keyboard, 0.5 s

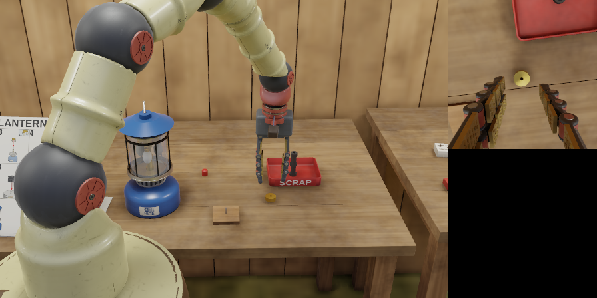R 119 736 1211, 0 100 0, 100 0 -8, 47. Base. Camera 825, -1 48 88, 100 1 0

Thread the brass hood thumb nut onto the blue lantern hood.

> d1 f25
